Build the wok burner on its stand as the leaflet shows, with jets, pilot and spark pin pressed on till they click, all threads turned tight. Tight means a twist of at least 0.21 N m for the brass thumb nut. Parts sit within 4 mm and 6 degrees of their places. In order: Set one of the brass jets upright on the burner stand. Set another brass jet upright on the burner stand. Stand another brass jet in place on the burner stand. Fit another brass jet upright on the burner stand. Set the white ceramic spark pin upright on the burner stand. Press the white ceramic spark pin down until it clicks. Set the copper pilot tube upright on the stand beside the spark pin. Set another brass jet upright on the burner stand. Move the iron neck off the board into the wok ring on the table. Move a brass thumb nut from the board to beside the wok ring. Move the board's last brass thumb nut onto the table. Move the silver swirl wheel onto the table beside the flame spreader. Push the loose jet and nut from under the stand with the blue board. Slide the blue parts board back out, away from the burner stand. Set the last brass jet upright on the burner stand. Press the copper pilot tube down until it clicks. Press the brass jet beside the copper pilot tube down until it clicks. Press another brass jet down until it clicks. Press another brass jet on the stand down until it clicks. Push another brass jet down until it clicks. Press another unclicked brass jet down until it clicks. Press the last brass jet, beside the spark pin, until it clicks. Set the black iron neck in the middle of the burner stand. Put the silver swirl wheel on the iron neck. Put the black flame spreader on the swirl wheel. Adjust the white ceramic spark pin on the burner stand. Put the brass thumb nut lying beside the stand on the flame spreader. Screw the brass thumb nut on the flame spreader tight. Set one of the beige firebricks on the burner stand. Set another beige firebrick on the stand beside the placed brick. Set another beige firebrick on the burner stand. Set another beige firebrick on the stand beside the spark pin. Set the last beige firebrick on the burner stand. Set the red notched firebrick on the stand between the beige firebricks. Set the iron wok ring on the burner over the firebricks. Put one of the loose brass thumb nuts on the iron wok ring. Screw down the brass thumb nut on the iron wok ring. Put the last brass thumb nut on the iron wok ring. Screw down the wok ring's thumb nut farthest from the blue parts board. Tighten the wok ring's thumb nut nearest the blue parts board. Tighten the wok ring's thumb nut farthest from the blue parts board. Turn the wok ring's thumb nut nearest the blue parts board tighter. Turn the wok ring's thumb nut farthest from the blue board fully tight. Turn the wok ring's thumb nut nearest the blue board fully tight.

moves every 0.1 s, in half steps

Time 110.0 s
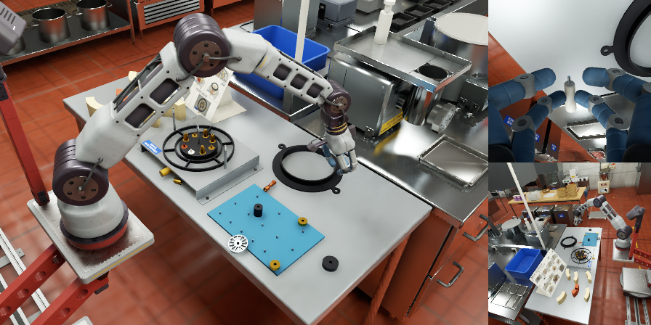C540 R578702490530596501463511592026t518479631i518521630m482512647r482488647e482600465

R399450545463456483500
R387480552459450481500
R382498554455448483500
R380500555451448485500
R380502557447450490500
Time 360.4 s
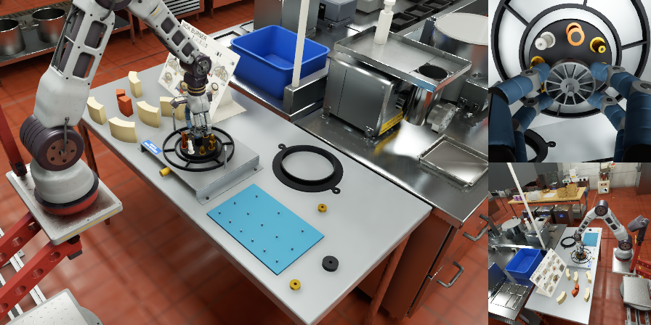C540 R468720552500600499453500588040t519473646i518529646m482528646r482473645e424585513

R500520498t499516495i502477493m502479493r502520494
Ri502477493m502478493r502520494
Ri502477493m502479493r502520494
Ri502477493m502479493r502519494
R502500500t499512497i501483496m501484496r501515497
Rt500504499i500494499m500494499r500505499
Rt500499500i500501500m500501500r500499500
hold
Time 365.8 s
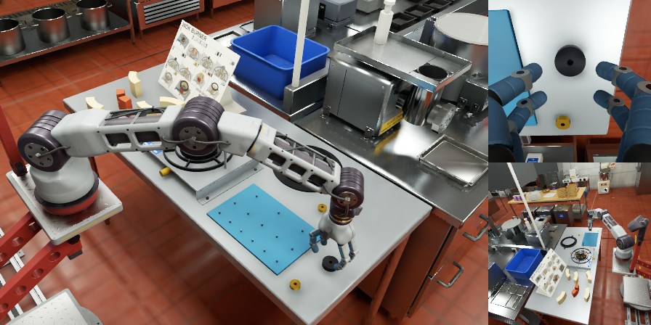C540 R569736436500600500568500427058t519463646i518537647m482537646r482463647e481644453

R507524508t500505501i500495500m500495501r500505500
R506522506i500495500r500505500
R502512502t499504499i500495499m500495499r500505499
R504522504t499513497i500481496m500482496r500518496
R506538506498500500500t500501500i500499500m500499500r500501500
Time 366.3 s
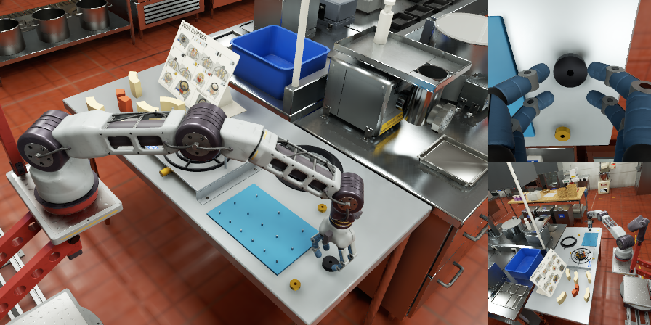C540 R570742437500600500568500427034t518474645i518524645m482524645r482476645e482649454

R506542504r500496501
R502532502i500509502
R500516500
Ri500502500
hold
hold
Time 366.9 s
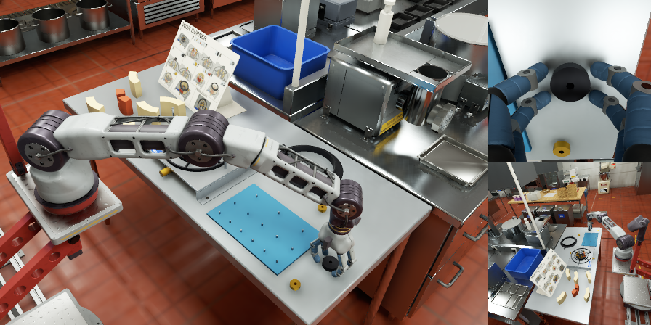C540 R571748438500600499568500427046t519469647i518531647m482531647r482469647e483654454

Rt500502500i500498500m500498500r500502500
Rt500505500i500494500m500495500r500505500
Rt500505500i500491500m500495500r500509500
Rt500505500i500495500m500495500r500505500
Rt500505500i500495500m500495500r500505500
Rt500505500i500499500m500495500r500504500
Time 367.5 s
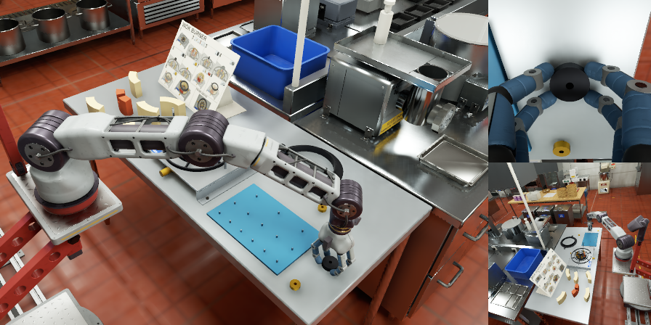C540 R571748438500600499568500427032t519476647i518524647m482524647r482477647e483654454

Rt500505498i500492498m500493498r500508498
Rt500512495i500481493m500483493r500518493
Rt500517492i500473488m500475489r500525489
Rt500516494i500474489
Rr500524490
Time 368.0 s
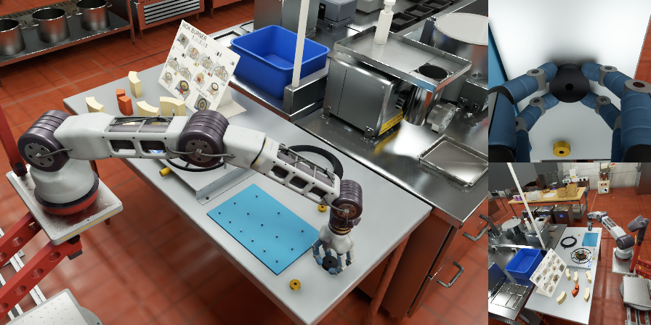C540 R571748437500600499568500427024t519480645i518520645m482520645r482480645e483654454

Rt499516494i500474489m500477490r500525489
Rm500477491
R500496500t499515494i500476490m500478491r500524490
R500482500
R496464504500498500500m500479492
R480448525500486500500
R461438549500472500500t499516494i500475490m500478491r500525490
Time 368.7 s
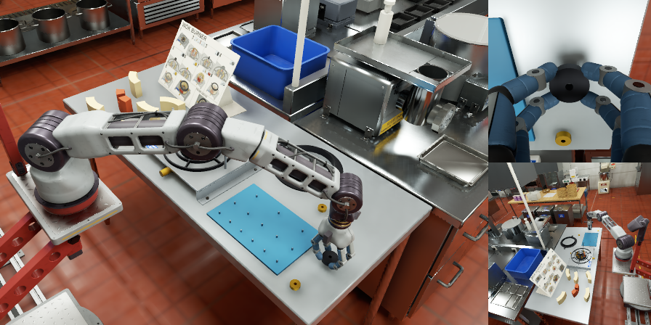C540 R569741439500600499571500429024t519480645i518520645m482520645r482480645e482646456

R441436570500460500500t499518492i500472487m500474488r500528487
R428442581500452502500t499520491i500469485m500471486r500531485
R422444588500448502500t499521491i500468484m500470486r500532484
R422444590500448502500
R422444590502448502500r500531485
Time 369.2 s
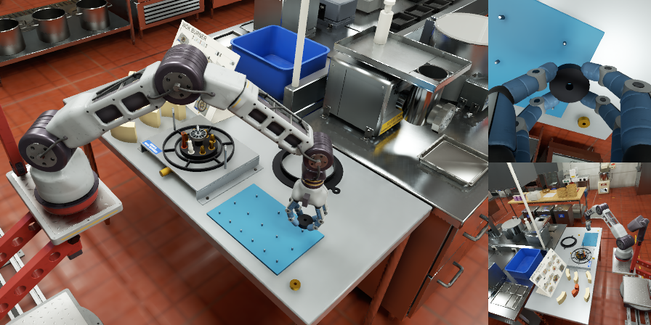C540 R550726461500600499594499466023t520481645i518520645m482519645r482481645e469616467

R424444588502448502500t499520492i500469485m500472487
R426444589500448502500t499519492r501530486
R428446593500448502500i501470486m501473488
R426450595500448502500t499518492i501471486m501473488r501529486
R425456598502448502500
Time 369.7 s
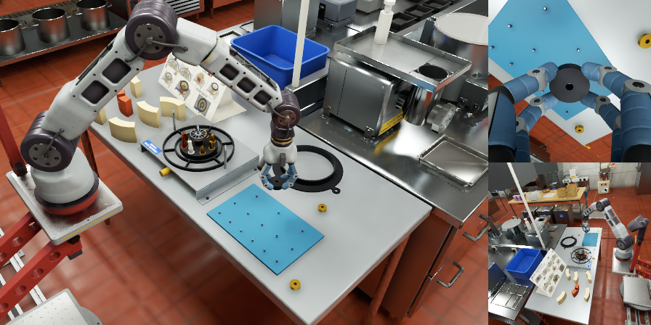C540 R530712485500600499599500514024t520481645i518520645m482519645r482481645e453596480

R421464598502446502500i501471487m501474489r501528487
R418472594500446502500
R414480592500444500500
R410486593502444502500
R410492593502442502500
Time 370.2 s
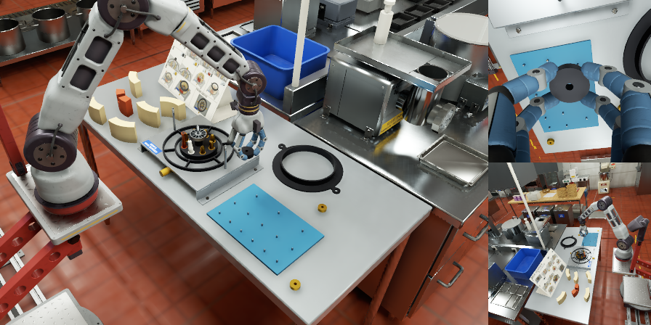C540 R507705510500600499579500561024t520481645i518520645m482519645r482481645e436585490

R410496593500442502500
R412498594500444502500
R413498596500444502500
R415500598502442502500
R415498596502444502500
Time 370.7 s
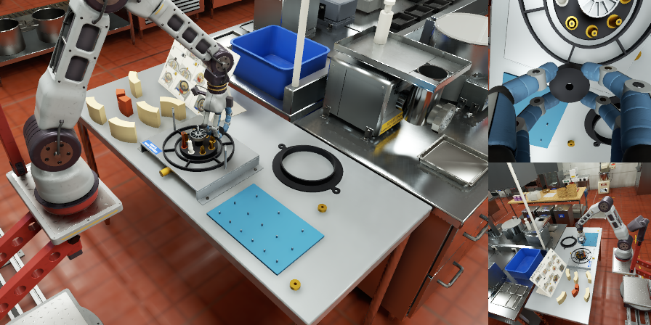C540 R483705536500600499537501593024t520481645i518520645m482519645r482481645e423580500

R422500590502448502500
R431504579502454502500t498517493i501471487m501474489r501528487
R455516551500470500500i501471487m501474489r501528487
R478524524500486500500i501471487m501474489r501528487
R494518506i501472487m501474489r501528487
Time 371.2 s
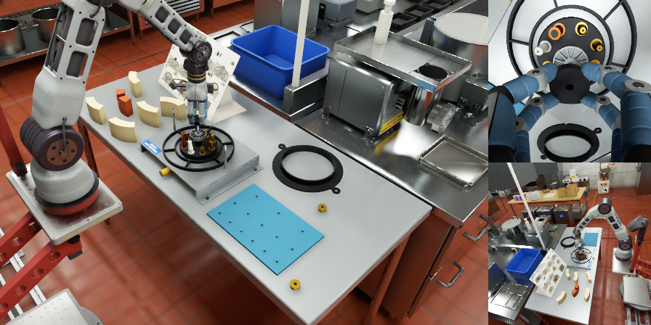C540 R468708552500600499503501600024t519480645i518520645m482520645r482481645e418580508

Ri501472487m501474489r501528487
R500500500i501472487m501474489r501528487
Ri501472487m501474489r501528487
R500500500i501471487m501474489r501528487
R500506498i501471487m501474489r501528487
R498514498502500500500i501471487m501474489r501528487
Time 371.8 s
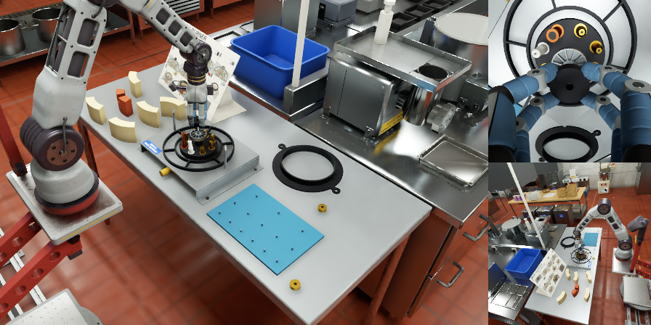C540 R468709553499600499503501600024t519480645i518520645m482520645r482481645e419581508

R498518500i501472487m501474489r501528487
R500516500i501472487m501474489r501528487
R500516500i501472487m501474489r501528487
R500516500i501471487m501474489r501528487
R500510500i501471487m501474489r501528487
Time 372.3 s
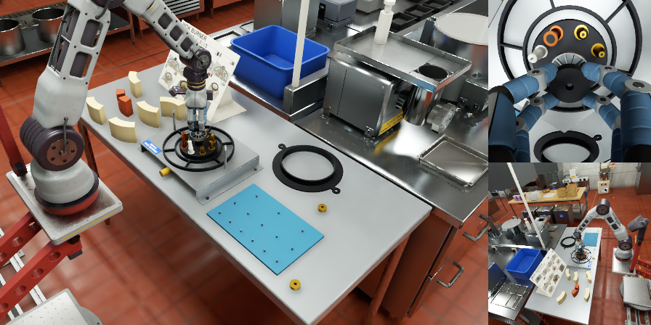C540 R468714553499600500503500600024t519480645i518520645m482520645r482481645e421582510

Ri501471487m501474489r501528487
Ri501472487m501474489r501528487
Ri501472487m502474489r501528487
R500502500i502472487m502474489r502528487
R500512500i502471487m502474489r502528487
R500522500i502471487m502474489r502528487
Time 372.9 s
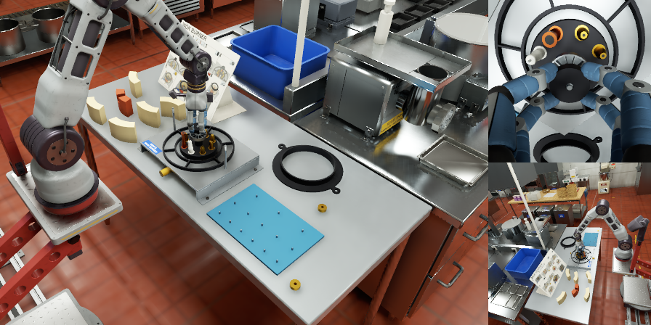C540 R468716553500600500503500600024t519480645i518520645m482520645r482481645e422583511

R500524500i502471487m502474489r502528487
R500520500i502471487m502474489r502528487
R500510500i502471487m502474489r502528487
R500502500i502472487m502474489r502528487
Ri502472487m502474489r502528487
Ri502472487m502474489r502528487
Rt499513495i501478491m501480492r501521491
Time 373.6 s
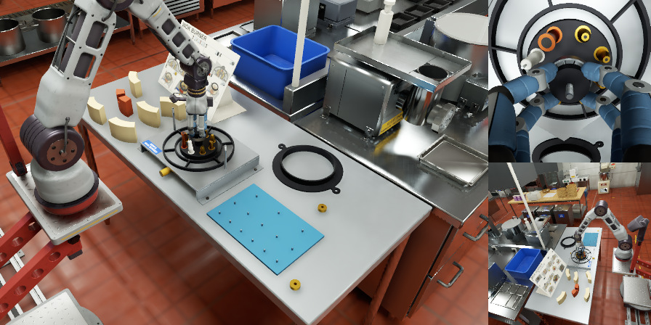C540 R468720553500600500503500600024t519480645i518520645m482520645r482481645e424585513

R500500500t500504499i500492498m500493498r500508498
Rt500499500i500500501m500500501r500500501
Ri500501500m500501500r500499500
hold
Rt500500499i500500499m500501499r500500499
Rt500498500i500502500m500502500r500498500
Rt499493500i500507500m500507500r500493500
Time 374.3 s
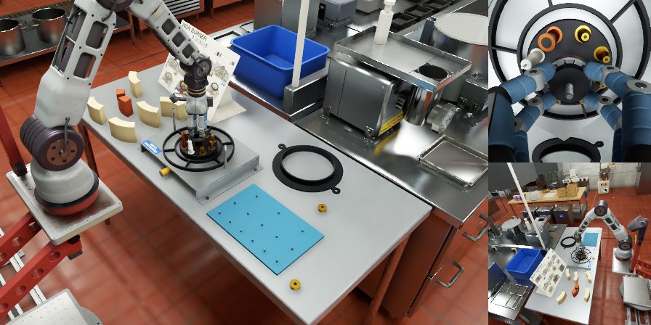C540 R468720553500600500503500600030t519478645i518523646m482523645r482477646e424585513

Rt499491501i500508500m500509501r500491500
Rt499493501m500507501r500493501
Rt500498501i500503501m500503501r500497501
hold
R500496500i500499500
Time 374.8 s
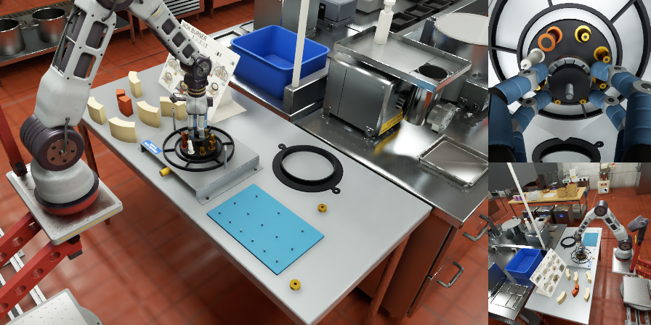C540 R468720553499600500503500600045t519470647i518531647m482530647r482469647e424585513

R500480500i500499500
R500464500
R500454500
R500456500
R500472500
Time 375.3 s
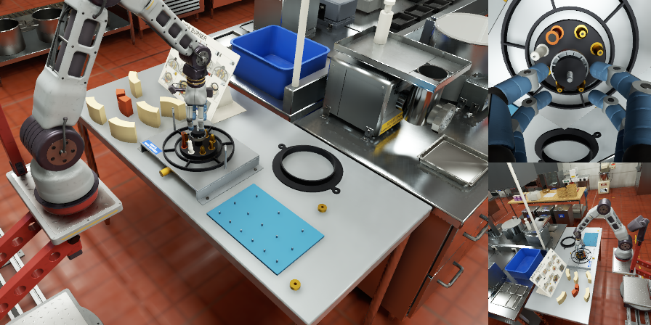C540 R468710552500600500503500600044t519470647i518530647m482530647r482470647e419581509

hold
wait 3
Rt500498501i500502501m500502501r500498501
Rt500487503i500513503m500512503r500488503
Rt500471503i500528503m500528503r500472503
Rt500464500i500537500m500537500r500463500
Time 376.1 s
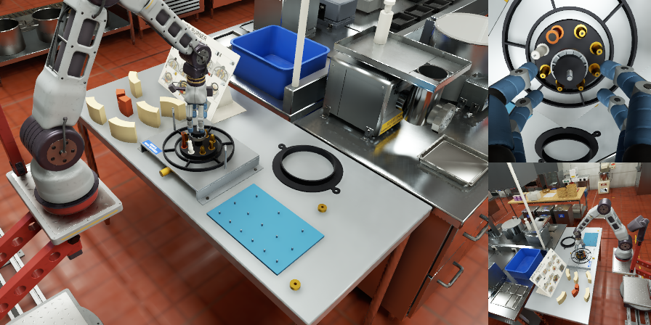C540 R468710552500600500503500600083t519450650i518549650m482549651r482451651e419581508

Rt500470497i500532497m500532497r500468497
Rt500483496
hold
hold
hold
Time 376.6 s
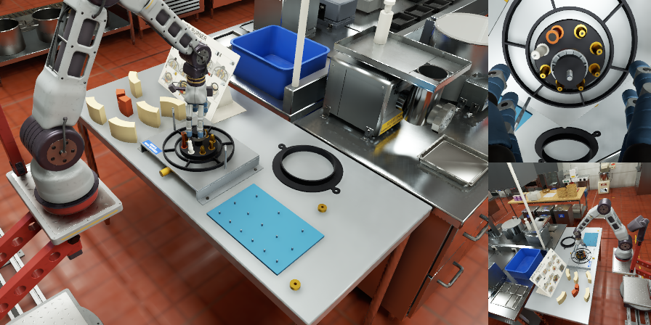C540 R468710552500600500503500600126t519427646i518574647m482574647r482426647e419581508

hold
R500500498504504502500t500508501i500497500m500497500r500503500
R500498496506508504500t500512501i500493500m500493500r500507500
R500498496508510503500t500513500i500490499m500490499r500510499
R498500496510510503500t500509499i500490499m500490499r500510499
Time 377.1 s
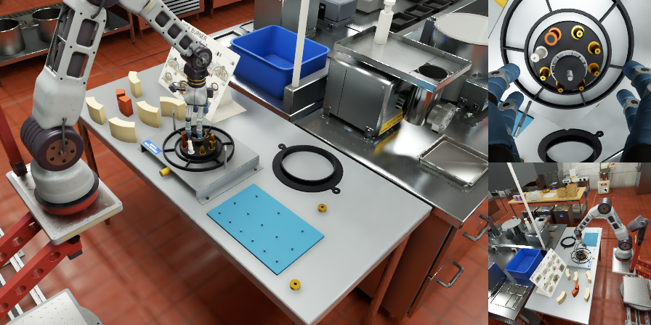C540 R468710552498600505509495600110t519439647i518565647m482565647r482435647e419580507

R496500494514514505500t500505499i500490499m500490499r500510499
R495498492517518509500t500504500i500490500m500490500r500510500
R497498490519522509500t500504500i500489500m500490500r500510500
R497498490521524509500t500505500i500489500m500489500r500511500
R497496488521524511500t500506500i500489498m500489498r500511498
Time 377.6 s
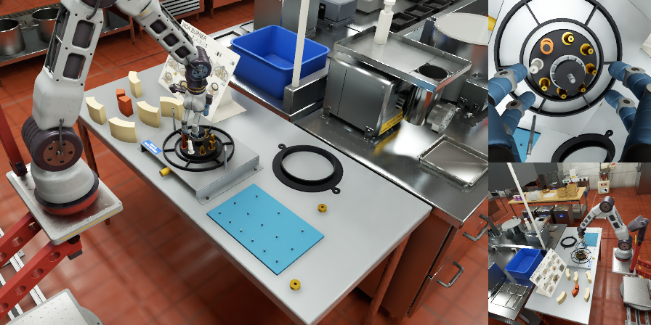C540 R466709550493597522528480594086t519447646i518549646m482549646r482451647e419579501

R497498488521522511500t500507500i500489494m500488494r500512494
R497498490521522513500t500508500i500488489m500488489r500511489
R497498490521524513500t500508497i500489486m500489486r500511486
R497498490519524515500t500508494i500490490m500490490r500510490
R495498488519522517500t500508491i500490495m500490495r500510495
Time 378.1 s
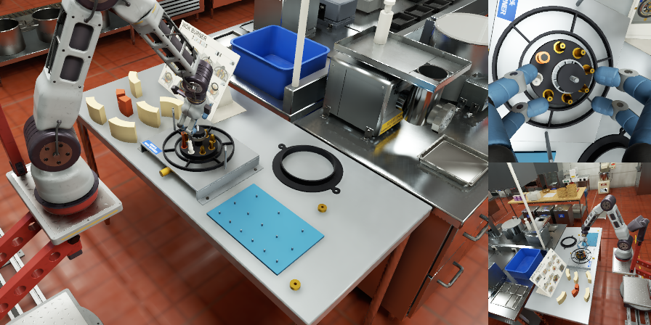C540 R465708548488590542550469581056t519459642i518531632m482531632r482469632e421578496

R497500488521522519500t500509488i500490498m500490498r500510498
R497498488521524519500t500510490i500494499m500494499r500506499
R497498490521524519500t500509493i500494499m500495499r500506499
R497498490521522521500t500507498i500497500m500497500
R497500490522520523500t500506499
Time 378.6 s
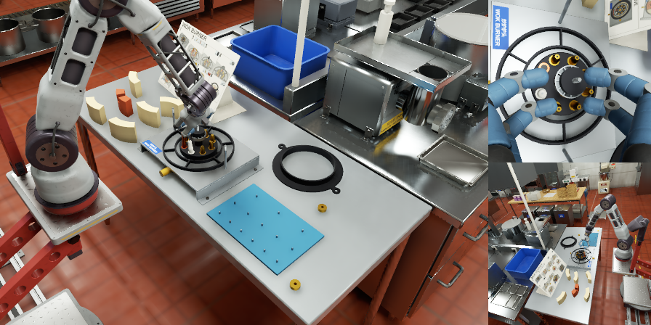C540 R464708546484577561571466561033t519473631i518522630m482522630r482478630e426579491

R497500490522520523500t500505500r500501500
R497498490522520525500i500499500m500499500r500501500
R499498490522520525500t500506498i500493497m500493497r500507497
R499498490522518525500t500502500i500499500m500499500r500500501
R497500490520516527500i500501501m500501501r500499501
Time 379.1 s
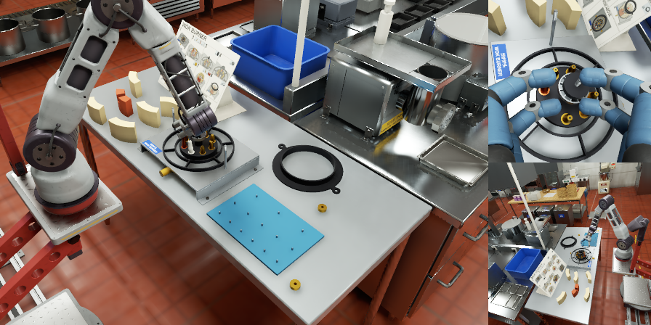C540 R464707544481559578587474541023t519480630i518518629m482518630r482482630e436584487

R497500488520516527500
R497500488520514527500
R497502490520512527500i500501500m500501500r500499500
R497504492518510527500
R497504492518510525500
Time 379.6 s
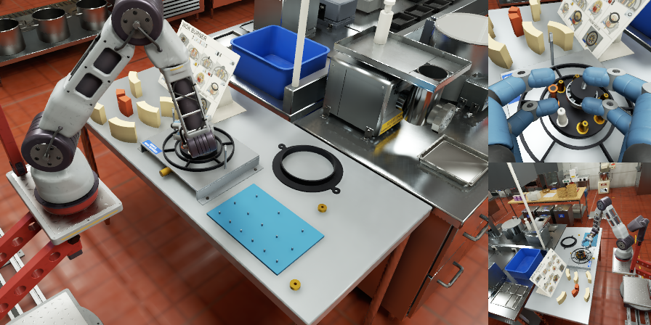C540 R463706541478540589596492527026t519479631i518521631m482521631r482479631e447591482

R499506492516510523500
R500510494511506515500
R500514496
R500518498502500502500
R500516500
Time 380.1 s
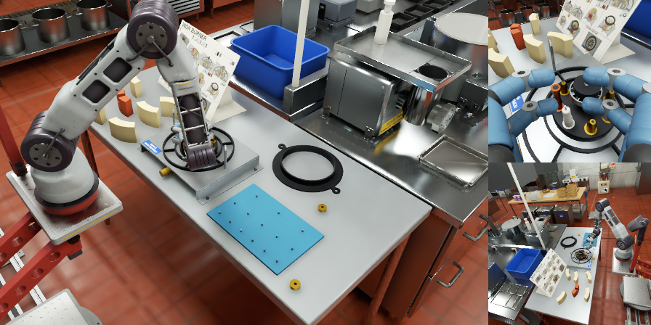C540 R463709540478531592597499523026t519479631i518521631m482521631r482479631e455598480

R500510500500500502500
hold
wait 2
Rm500493503r500507503
hold
Rm500493503r500507503
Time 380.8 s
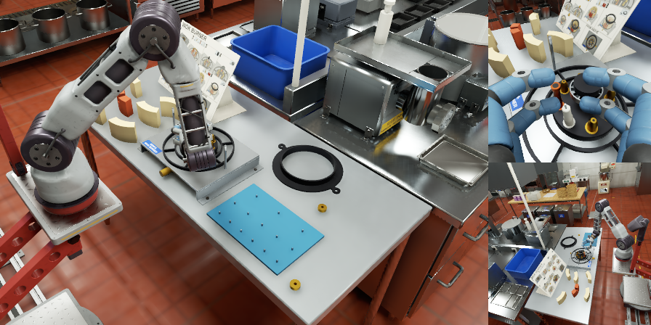C540 R463710540478531592597500523026t519479631i518521631m482517633r482483633e456599480

Rm500493502r500507502
Rm500496503r500504503
Rm500499503r500502503
Rm500502504r500498504
Rm500503504r500497504
Rm500503504r500496504
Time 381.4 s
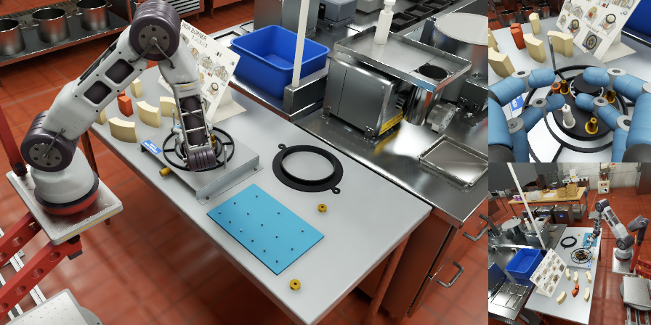C540 R463710540478531592597500523026t519479631i518521631m482515640r482485640e456599480

Rm500504504r500496504
Rm500504504r500496504
Rm500505504r500496504
R498502500m500505503r500495503
R496512502m500504502r500496502
R494522504
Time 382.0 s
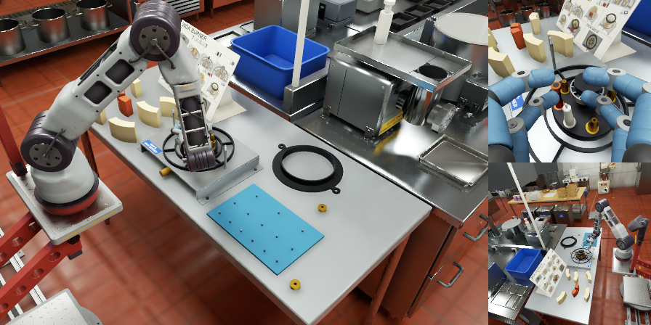C540 R462711541478531592597500523026t519479631i518521631m482522646r482479646e457600481

R494528504m500501501
R494526502r500499501
R498516502
hold
hold
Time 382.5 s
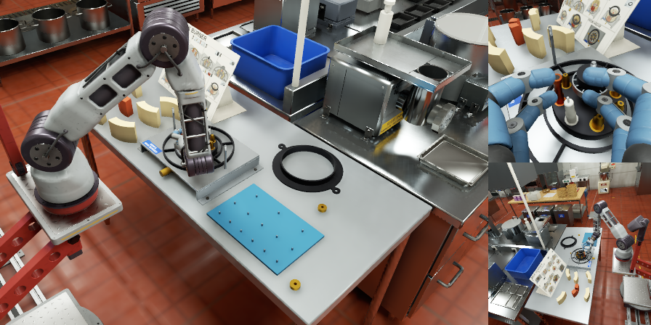C540 R461716541478531592597500523026t519479631i518521631m482523647r482477647e460604482

R500500500
Rm500490500r500509500
Rm500492501r500508501
Rm500491501r500509501
Rm500491499r500510499
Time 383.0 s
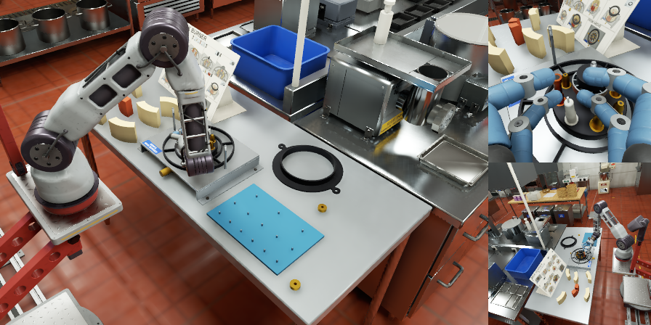C540 R461716541478531592597500523026t519479631i518521631m482515648r482484648e460604482

Rm500493499
Rm500495499
hold
hold
Rr500502500
Rr500503500
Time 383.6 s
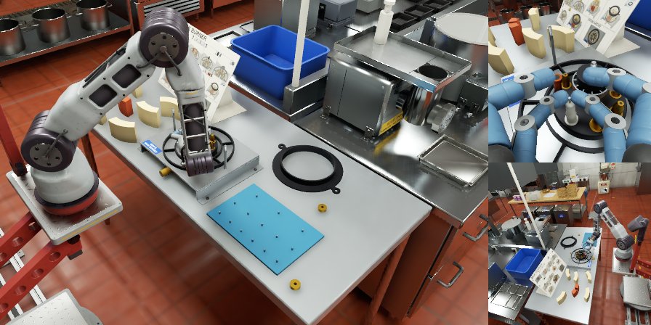C540 R461716541478531592597500523026t519479631i518521631m482508647r482491647e460604482

Rr500504499
Rr500505499
Rr500504498
Rm500498500
R500502500r500502498
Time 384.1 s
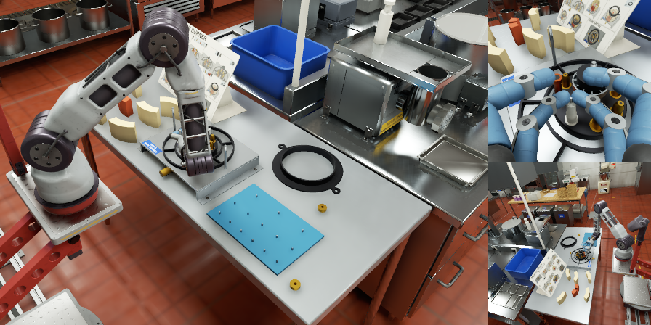C540 R461716541478531592597500523026t519479631i518521631m482509647r482493646e460604482

R500506498m500496499r500501498
R500508498m500496498r500499499
R500510498m500495497r500498500
R500514498
R500516498m500501500r500500501
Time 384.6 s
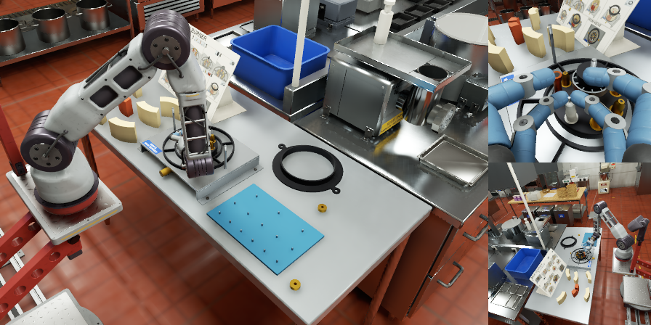C540 R461717541478531593597500523026t519479631i518521631m482508646r482491646e461605481

R500518498m500501501r500502502
R500518498r500505501
Rr500509500
Rm500498500r500512497
Rr500514494
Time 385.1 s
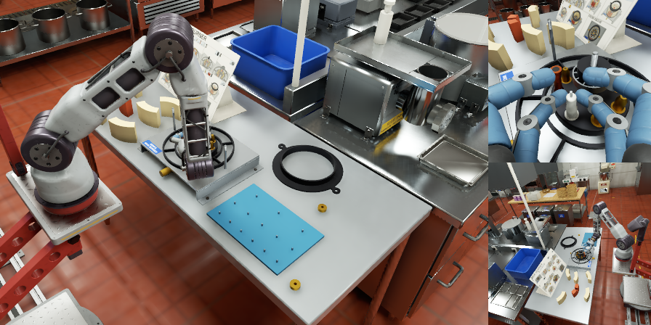C540 R461719541478531592597500523026t519479631i518521631m482514649r482491649e463607481

hold
Rm500506500r500490500
R502502498m500509500r500491500
Rm500508499r500491500
Rm500505499r500490500
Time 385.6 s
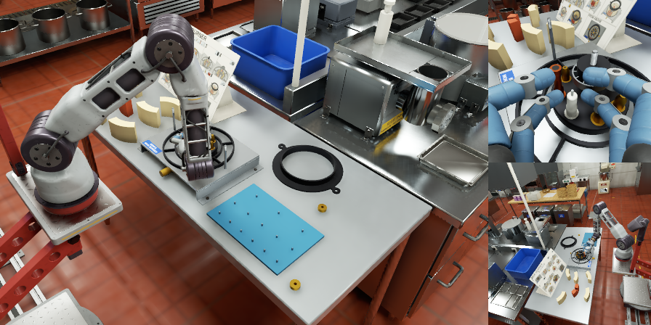C540 R461720541478531592597500523026t519479631i518521631m482522649r482484648e463607481

Rm500500499r500494500
Rm500499499r500496499
Rm500499499
Rm500499499
Rr500500499
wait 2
R502492500
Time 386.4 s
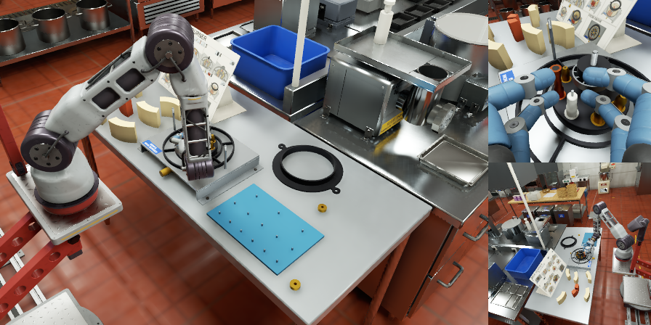C540 R461720541478531592597500523026t519479631i518521631m482521647r482479647e463607481

R504486498
R504482498
R504484498
R502490498
hold
